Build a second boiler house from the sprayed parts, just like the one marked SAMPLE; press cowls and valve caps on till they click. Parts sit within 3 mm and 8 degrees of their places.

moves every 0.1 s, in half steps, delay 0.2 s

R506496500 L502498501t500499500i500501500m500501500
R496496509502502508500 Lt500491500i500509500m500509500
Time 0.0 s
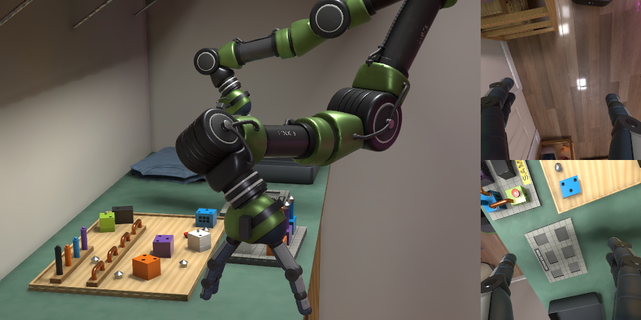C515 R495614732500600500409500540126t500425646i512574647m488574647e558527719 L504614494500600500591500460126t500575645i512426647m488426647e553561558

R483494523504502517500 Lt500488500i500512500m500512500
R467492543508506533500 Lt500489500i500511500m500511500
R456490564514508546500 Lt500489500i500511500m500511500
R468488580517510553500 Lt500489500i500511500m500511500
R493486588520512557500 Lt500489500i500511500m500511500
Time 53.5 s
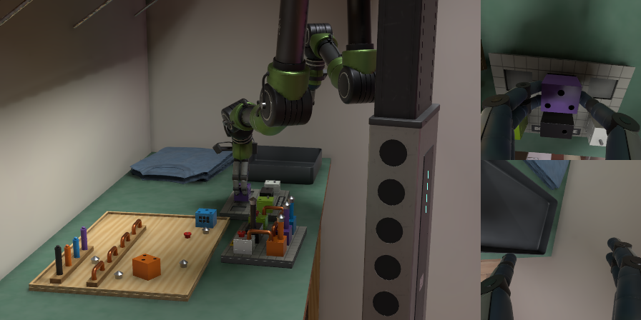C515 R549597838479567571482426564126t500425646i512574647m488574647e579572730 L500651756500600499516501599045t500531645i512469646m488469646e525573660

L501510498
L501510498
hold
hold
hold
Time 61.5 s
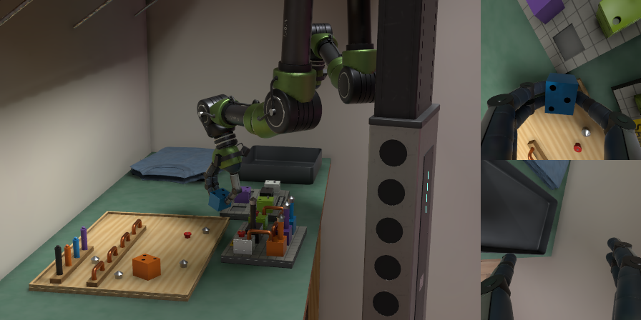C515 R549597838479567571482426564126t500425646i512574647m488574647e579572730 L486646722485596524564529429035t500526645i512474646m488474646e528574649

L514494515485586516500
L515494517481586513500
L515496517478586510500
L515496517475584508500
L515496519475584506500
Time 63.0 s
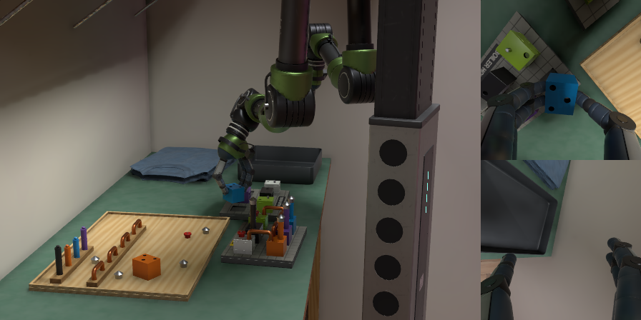C515 R549597838479567571482426564126t500425646i512574647m488574647e579572730 L494644733500600502414501450035t500526645i512474646m488474646e527573658

L514506513500584500500
L514516513500574500500
L511530510500556500500
L508538506500538500500
L505532503502522500500
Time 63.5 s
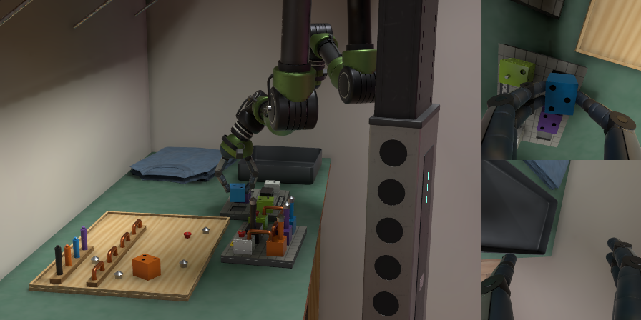C515 R549597838479567571482426564126t500425646i512574647m488574647e579572730 L497645736501600499400501503035t500526645i512474646m488474646e528574653

hold
hold
hold
hold
hold
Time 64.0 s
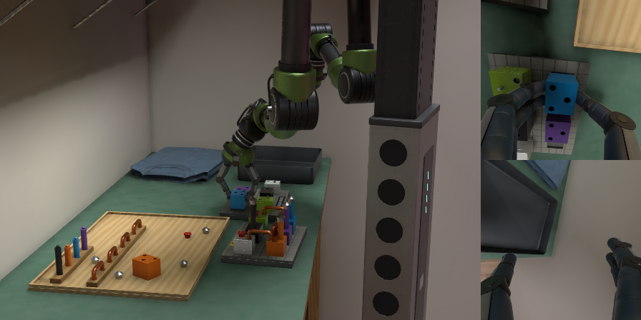C515 R549597838479567571482426564126t500425646i512574647m488574647e579572730 L497650737501600500401501516035t500526645i512474646m488474646e529574652

L500500498
L498504500
L498508500
L498510500
L500514498
L501514498
L501512498
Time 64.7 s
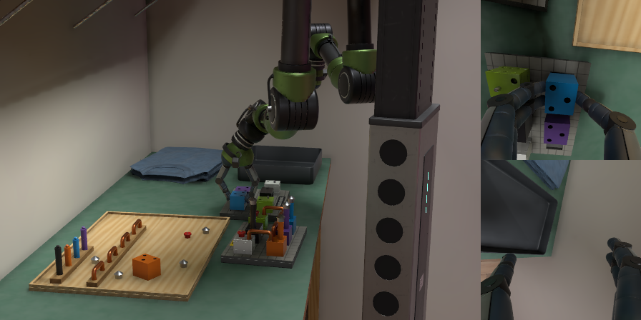C515 R549597838479567571482426564126t500425646i512574647m488574647e579572730 L497651737501600500401501516035t500526645i512474646m488474646e528574652

hold
hold
hold
Lt500490498i500510498m500510498
Lt500497499i500503499m500503499
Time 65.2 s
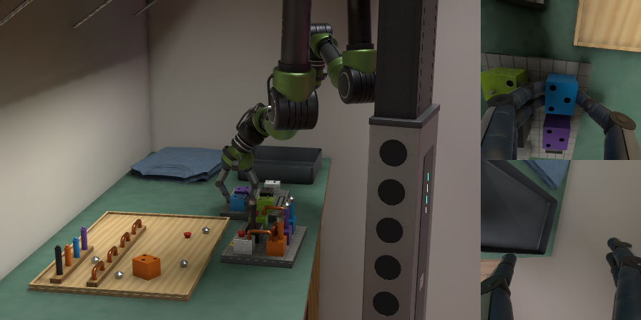C515 R549597838479567571482426564126t500425646i512574647m488574647e579572730 L497653737501600500401501516036t500527645i512474646m488474646e528574653

Lt500501500i500499500m500499500
Lt500502500i500498500m500498500
Lt500503500i500497500m500497500
Lt500503500i500496500m500496500
Li500497500m500497500
Lt500502500
L501496498
L501480498t500502500
L501456498t500501501
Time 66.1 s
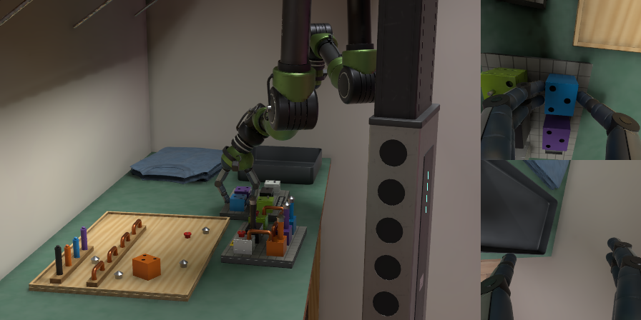C515 R549597838479567571482426564126t500425646i512574647m488574647e579572730 L497654737501600500401501516044t500531645i512469646m488469647e528574653

L498422499
L488398493500496500500
L449400470500486500500
L407418443500476500500t500503500i500496500m500496500
L371450415498466500500
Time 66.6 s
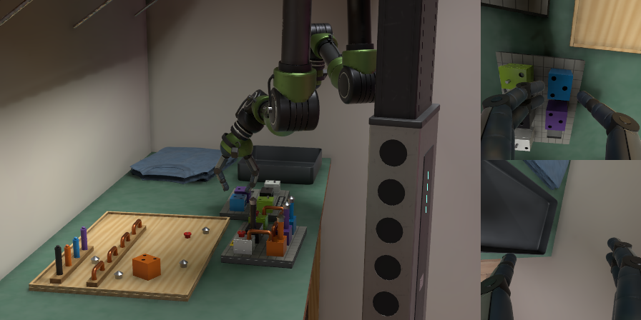C515 R549597838479567571482426564126t500425646i512574647m488574647e579572730 L496642737501600500401501515046t500532646i512469646m488469647e529574651

L356476396498460500500t500503500i500497500m500497500
L356494378499458502500
L362504364499456502500
L372508353499456502500
L384510344499456502500
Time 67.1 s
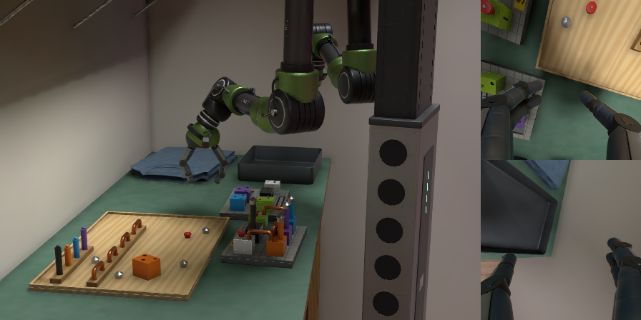C515 R549597838479567571482426564126t500425646i512574647m488574647e579572730 L474634723502600500400502495052t500535646i512466646m488466647e530574646

L398512334499456502500
L411512327499454504500
L425512319499454502500
L440512313499454502500
L456512309499454502500
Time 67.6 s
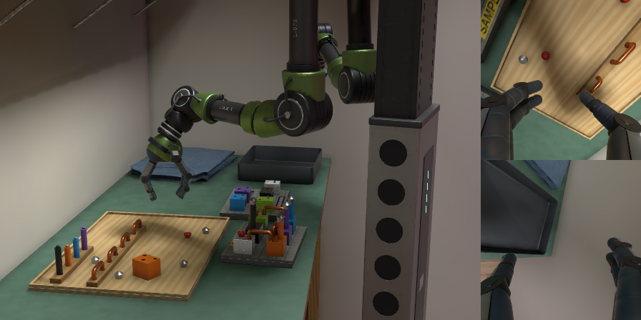C515 R549597838479567571482426564126t500425646i512574647m488574647e579572730 L452636693502600501406502466052t500535646i512466646m488466647e533574643

L472512307497454503500
L490510305497454503500
L505510307497454503500
L517518320497456503500
L526530341496460501500
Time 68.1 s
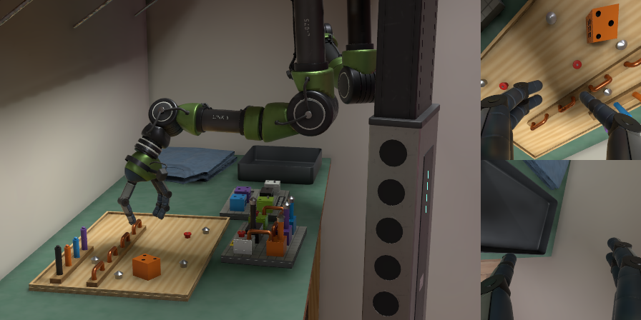C515 R549597838479567571482426564126t500425646i512574647m488574647e579572730 L443638653501600501422501437052t500535646i512466646m488466647e539573644

L524542384498470500500
L520546425498480500500
L513538462
hold
L502510493
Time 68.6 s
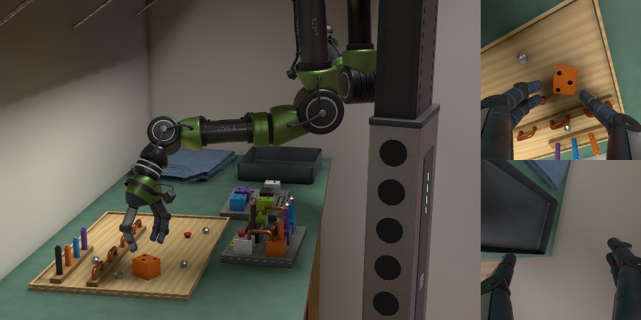C515 R549597838479567571482426564126t500425646i512574647m488574647e579572730 L446644628500600501438501422052t500535646i512466646m488466647e542573647

hold
hold
hold
L500512498
L500524498
L500534498
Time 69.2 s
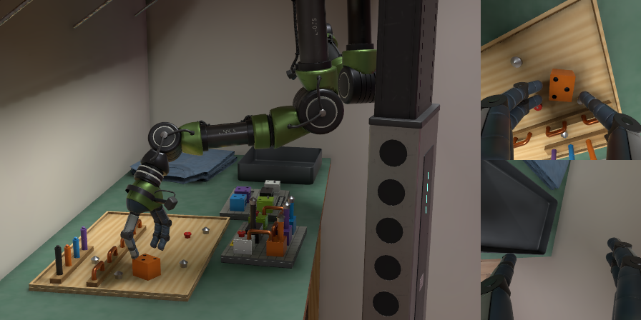C515 R549597838479567571482426564126t500425646i512574647m488574647e579572730 L447646627500600500439500421052t500535646i512466646m488466647e542573648

L502538500
L502534500
L502526500
L502516500
L502508500498500500500
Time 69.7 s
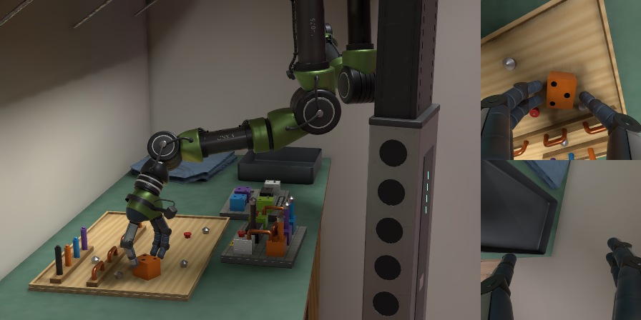C515 R549597838479567571482426564126t500425646i512574647m488574647e579572730 L446652627500600500439500421052t500535646i512466646m488466647e540573647

L502502500
hold
hold
hold
hold
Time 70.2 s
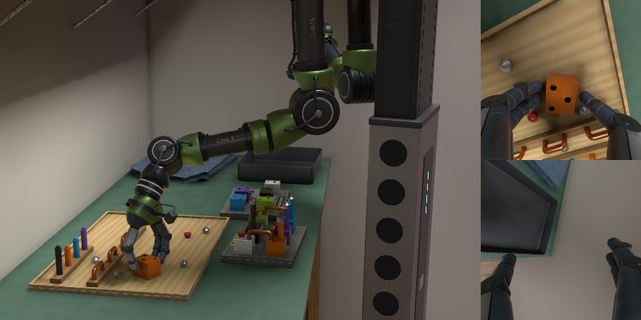C515 R549597838479567571482426564126t500425646i512574647m488574647e579572730 L446654627500600499439499421052t500535646i512466646m488466647e540573647

hold
L502500501
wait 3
Lt500495500i500504500m500504500
Li500505500m500505500
Lt500495500
Lt500494500i500505500m500505500
Lt500494500i500505500m500505500
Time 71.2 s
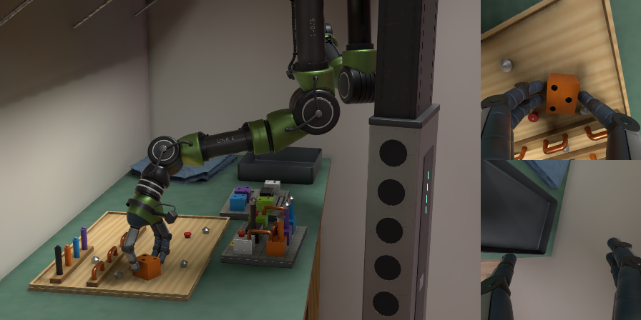C515 R549597838479567571482426564126t500425646i512574647m488574647e579572730 L447654627500600499439499421047t500532646i512468647m488468647e540573647

Lt500494500i500505500m500505500
Lt500499500i500501500m500501500
Lt500494498i500504499m500504499
Lt500488496i500508498m500508498
Lt500483494i500512497m500512497
L502496500t500485495
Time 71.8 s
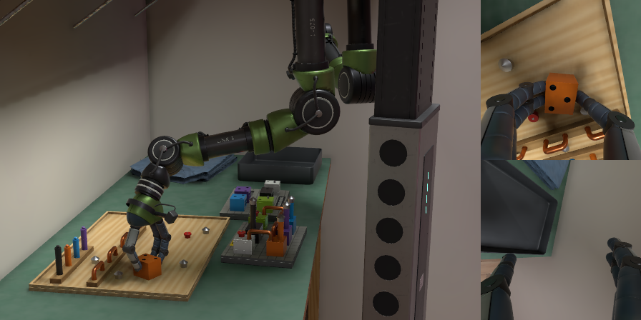C515 R549597838479567571482426564126t500425646i512574647m488574647e579572730 L447654627500600499439499421037t500527646i512473647m488472647e540573647

L502482501i500513497m500513497
L502466510500502500500
L500448533500508500500
L500440566502516500500
L499446610502524500500
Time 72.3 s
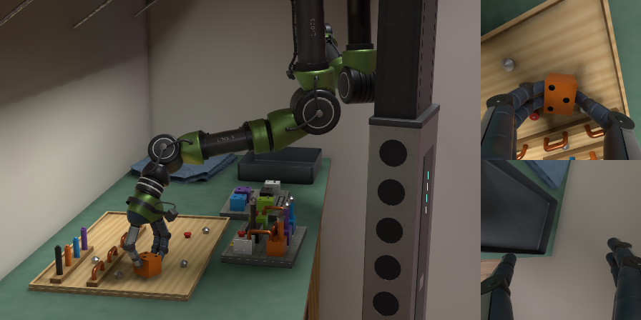C515 R549597838479567571482426564126t500425646i512574647m488574647e579572730 L447653627500600499439499421035t500525645i512473647m488473647e540573647

L502460646502532500500
L508474671500536500500
L516482684500538500500
L523486690502538500500
L530486691501538498500
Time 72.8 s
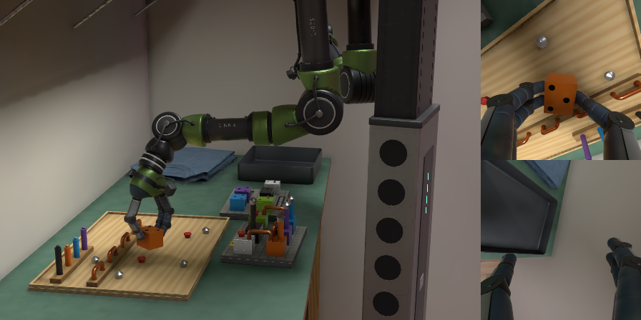C515 R549597838479567571482426564126t500425646i512574647m488574647e579572730 L446643648500600499427499432035t500525645i512473647m488473647e543573644

L538484691503538497500
L546484689503538497500
L553484687504538499500
L559482685504536499500
L566482681502536500500
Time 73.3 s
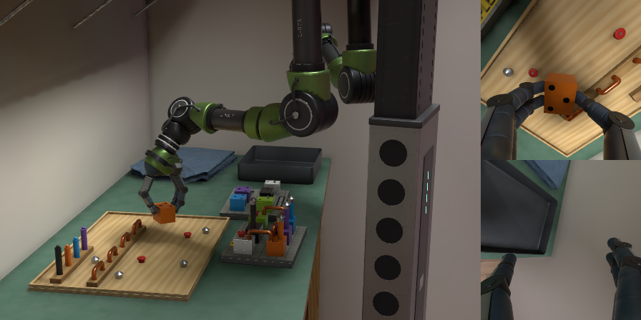C515 R549597838479567571482426564126t500425646i512574647m488574647e579572730 L452641684500600499412499452035t500525645i512473647m488473647e535574642

L574482679501536498500
L581484675501536498500
L589484673501534498500
L596484670501534498500
L602484666501534498500
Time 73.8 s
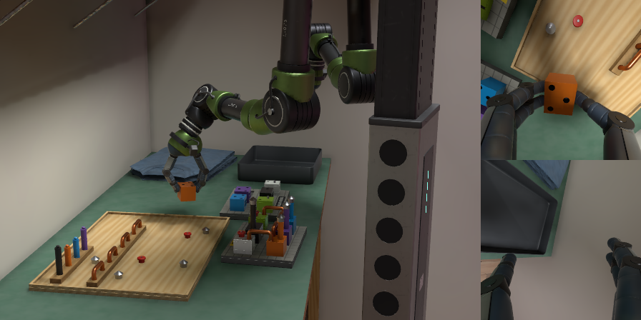C515 R549597838479567571482426564126t500425646i512574647m488574647e579572730 L464638719500600499403500474035t500525645i512473647m488473647e526574651

L609486660501534498500
L616488656501534498500
L623496651501534498500
L623510642504534499500
L607542615504530499500
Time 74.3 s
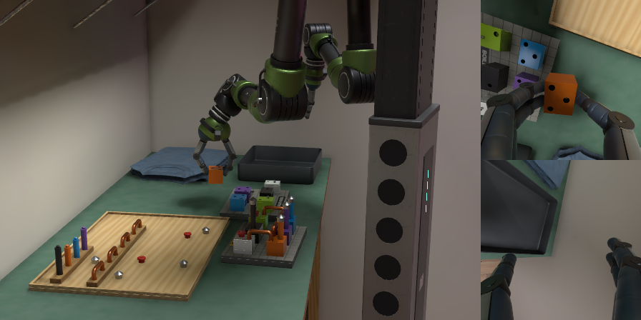C515 R549597838479567571482426564126t500425646i512574647m488574647e579572730 L481635748500600499400500494035t500525645i512473647m488473647e523571670

L588570585502522500500
L556582550501514498500
L529576524
L512554507
hold
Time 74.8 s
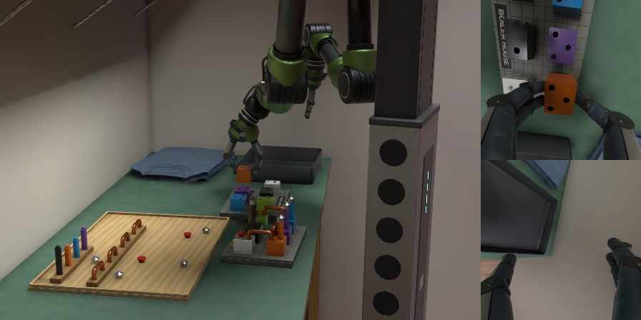C515 R549597839479567571482426564126t500425646i512574647m488574647e579572730 L502644773501600499401501515035t500525645i512473647m488473647e526564688

L501510498
hold
hold
hold
hold
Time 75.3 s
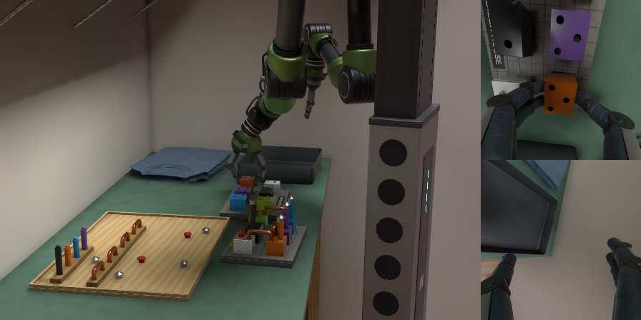C515 R549597838479567571482426564126t500425646i512574647m488574647e579572730 L504650774501600499401501516035t500525645i512473647m488473647e526563692

hold
L499498496t500487497i500513496m500514496
hold
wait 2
L498500499
L496504499
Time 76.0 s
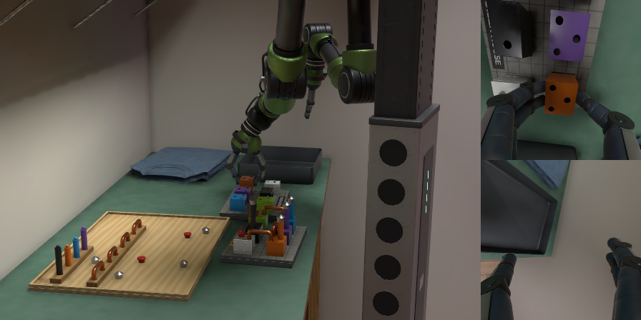C515 R549597838479567571482426564126t500425646i512574647m488574647e579572730 L503650774501600500401502516035t500526645i512474646m488474646e526563691

L496506501
L498508499
L500510498
L501510498
L501510498
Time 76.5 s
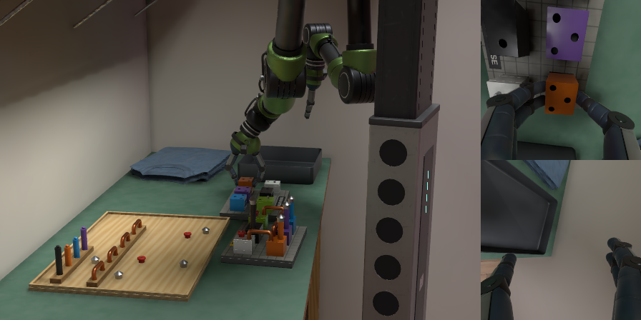C515 R549597838479567571482426564126t500425646i512574647m488574647e579572730 L503652775501600500401502516035t500526645i512474646m488474646e526562692

L501508498
hold
hold
hold
hold
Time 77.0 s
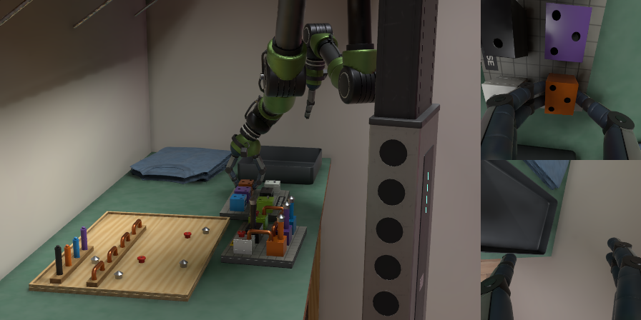C515 R549597838479567571482426564126t500425646i512574647m488574647e579572730 L503653775501600500401502516035t500526646i512474646m488474646e526561693

Lt500492498i500506499m500506499
Lt500499500i500501500m500501500
Lt500502500i500499500m500499500
Lt500503500i500498500m500498500
Lt500504500i500497500m500497500
L501500498t500504500i500496500m500496500
Li500497500m500497500
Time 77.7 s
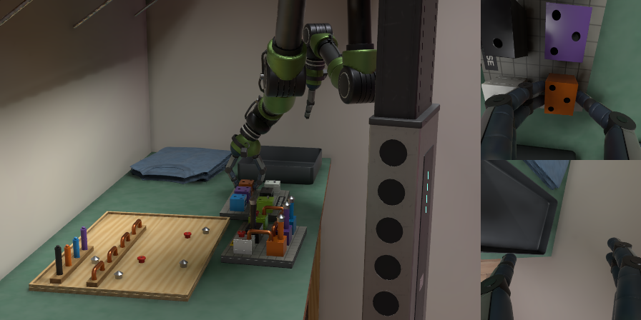C515 R549597838479567571482426564126t500425646i512574647m488574647e579572730 L503653774501600500401502516039t500528646i512472646m488472647e526561693

Lt500503500i500499500m500499500
hold
Lt500501500
L501490498
L500472498
L499446496
L498418490
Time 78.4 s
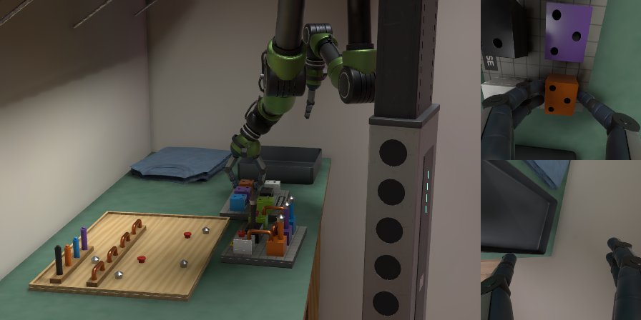C515 R549597838479567571482426564126t500425646i512574647m488574647e579572730 L503653775501600500401502516047t500533646i512469646m488469647e526561693

L487408464500498502500
L468416423
L451442380500496500500t500495500i500505500m500505500
L438472351500496500500
L432496336500494500500t500495500m500505500
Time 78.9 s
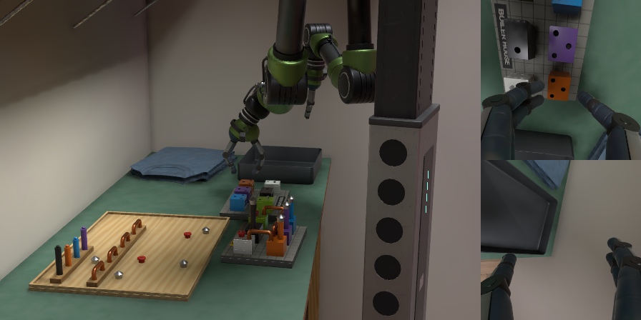C515 R549597839479567571482426564126t500425646i512574647m488574647e579572730 L501640771501600500401501516047t500533646i512469646m488469647e526566684

L428512328498494500500t500495500i500505500m500505500
L428520328499494502500t500495500i500505500m500505500
L428522328t500498500i500501500m500502500
L430522330499496502500t500493498i500505499m500505499
L430522330499494502500t500497499i500502500m500502500
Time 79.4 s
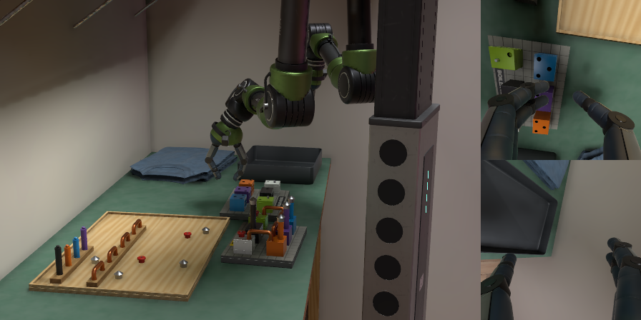C515 R549597838479567571482426564126t500425646i512574647m488574647e579572730 L488638741501600500401501512032t500525646i512476646m488476647e527573656

L430522330t500492498i500506499m500506499
L430520330500494502500t500502501i500500501m500499501
L434522337
L440532354500496502500
L454542384499496502500m500499500
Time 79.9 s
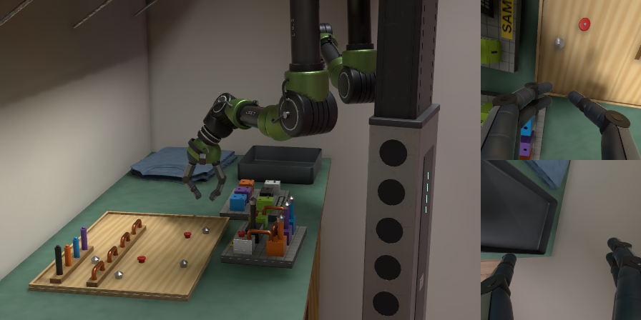C515 R549597838479567571482426564126t500425646i512574647m488574647e579572730 L474643709501600500400501509021t500519644i512480646m488481646e537573635

L468548422i500499500
L482542455
L491528480
hold
L499504496
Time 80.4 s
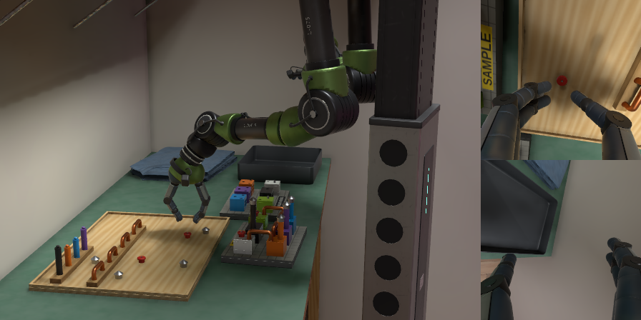C515 R549597838479567571482426564126t500425646i512574647m488574647e579572730 L465649688501600500400501507027t500523645i512479647m488479647e546571633

hold
L501500498
hold
L502506500
L502518500
L502528500
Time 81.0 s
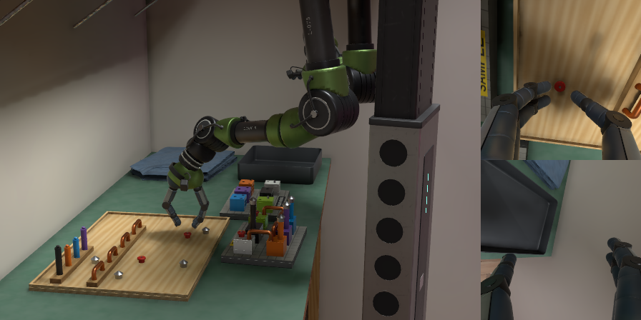C515 R549597838479567571482426564126t500425646i512574647m488574647e579572730 L464652686500600500400500507027t500523645i512478647m488479647e546571633

L501534498
L500532500
L501528498
L502520500
hold
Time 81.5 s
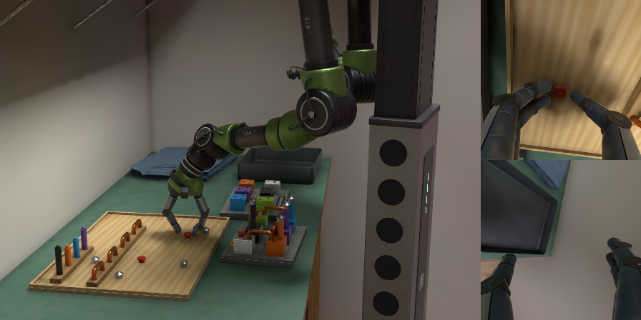C515 R549597838479567571482426564126t500425646i512574647m488574647e579572730 L464657686500600500400500507027t500523645i512478647m488478647e545572634

hold
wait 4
Lt500495500i500505500m500505500
hold
Lt500495500i500505500m500505500
Lt500495500i500506500m500505500
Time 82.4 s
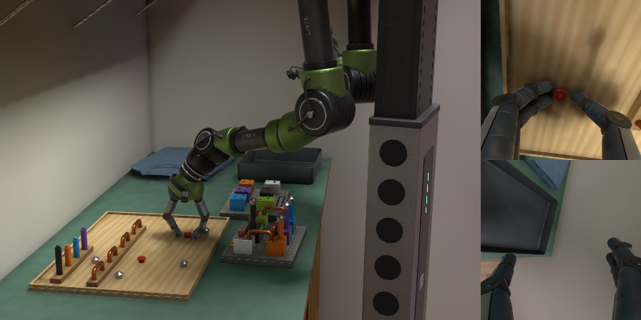C515 R549597838479567571482426564126t500425646i512574647m488574647e579572730 L465659686500600500400500507026t500522645i512479647m488479647e544572634

Lt500499500i500501500m500501500
Lt500496499i500504499m500504499
Lt500493497i500506498m500506498
Lt500491497i500507498m500507498
L500492498
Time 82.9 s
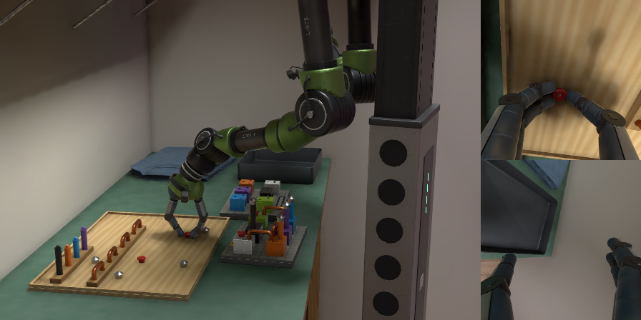C515 R549597838479567571482426564126t500425646i512574647m488574647e579572730 L465659686500600500400500507015t500516646i512485647m488485647e544572634

L500478498i500506498m500506498
L510460508
L528444522500498500500
L555438546
L582444572500496498500
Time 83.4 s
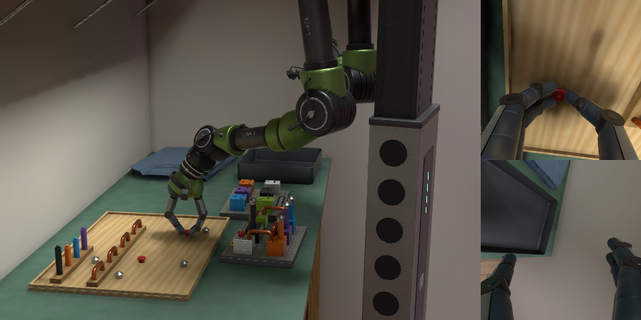C515 R549597838479567571482426564126t500425646i512574647m488574647e579572730 L465657687500600500400500506011t500514645i512486647m488486646e545572634

L608452592501496496500
L621458603501494496500
L629458610501494496500
L632458613501494496500
L632458615501494496500
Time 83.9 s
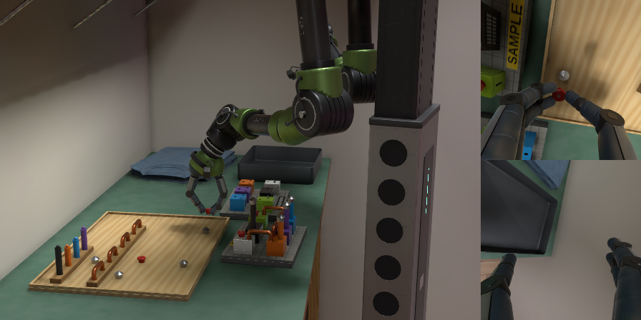C515 R549597838479567571482426564126t500425646i512574647m488574647e579572730 L480646700501600500400501504011t500514645i512486647m488486646e541571628

L634462615501494496500
L629474610499494496500
L618494600499496494500
L594516579499496494500
L565534554
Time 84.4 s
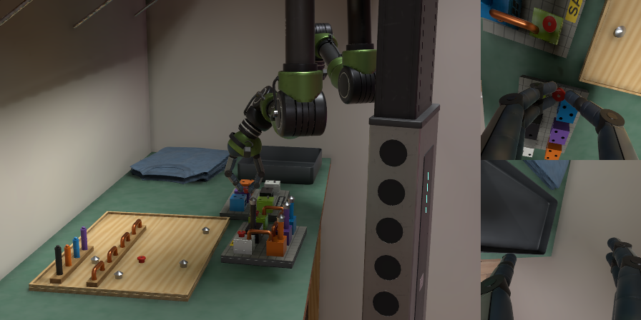C515 R549597838479567571482426564126t500425646i512574647m488574647e579572730 L502640720502600500400502501011t500514645i512486647m488486646e531573636

L536534530501498498500
L517524512
hold
hold
hold
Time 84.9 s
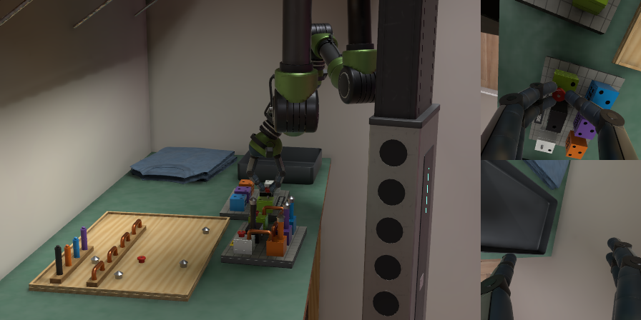C515 R549597839479567571482426564126t500425646i512574647m488574647e579572730 L517643732504600499400504499011t500514645i512486647m488486646e529574648

L502500500
hold
L500502500500500498500
L498502499501500496500
L498506499502500493500
L498508499
L500512498
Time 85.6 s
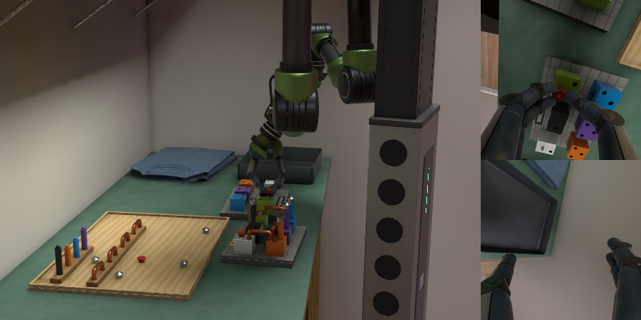C515 R549597838479567571482426564126t500425646i512574647m488574647e579572730 L517644733505600500400505498011t500514645i512486647m488486646e529574648

L500514498
L501514498
L501514498
L501510498
hold
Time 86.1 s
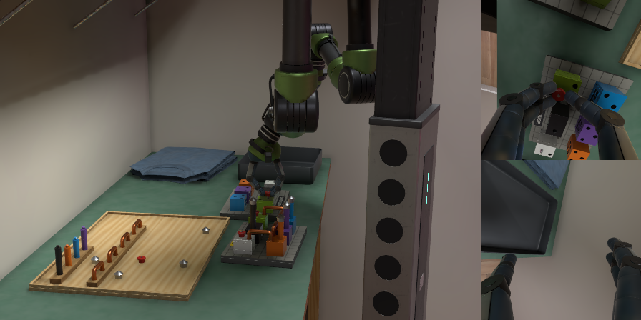C515 R549597838479567571482426564126t500425646i512574647m488574647e579572730 L517646733507600501400507499011t500514645i512486647m488486646e529574648

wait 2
Lt500497499i500504499m500503499
Lt500500501i500501500m500501500
Lt500502500i500498500m500498500
Lt500503500i500497500m500497500
Lt500504500i500496500m500496500
Lt500504500i500496500m500496500
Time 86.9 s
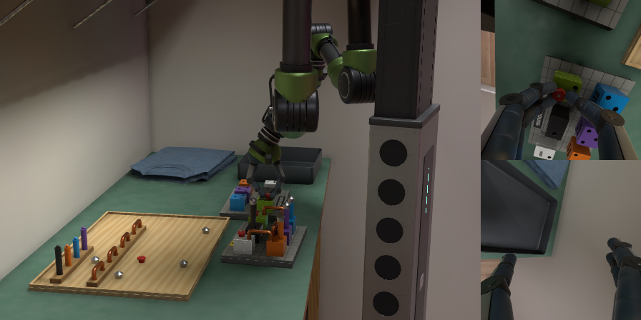C515 R549597838479567571482426564126t500425646i512574647m488574647e579572730 L517648733507600501400507499012t500515645i512485647m488485647e529574648

Lt500505500
hold
hold
Lt500503501
L498494499
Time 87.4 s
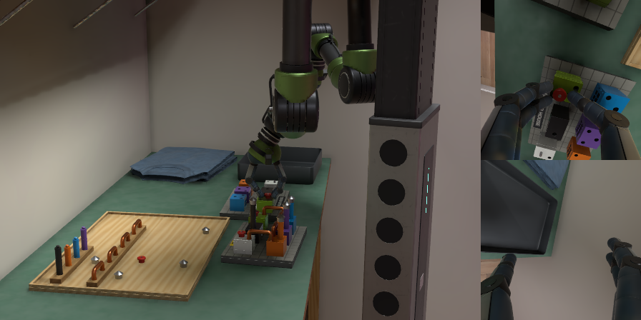C515 R549597838479567571482426564126t500425646i512574647m488574647e579572730 L517648733507600501400507499020t500518644i512481647m488481647e529574648

L496480499
L489472499499500504500
L479474499499500513500t500500501
L477484498498500515500
L481496499
L491506498
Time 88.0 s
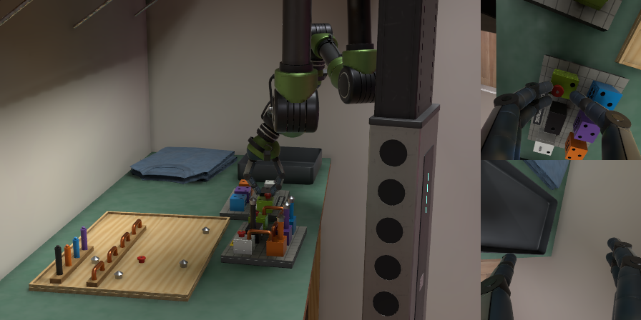C515 R549597838479567571482426564126t500425646i512574647m488574647e579572730 L516645733505600501400505499024t500521645i512480647m488481647e529574648

L498516499
L502522500
L506526499m500499500
L506526499
Li500498502
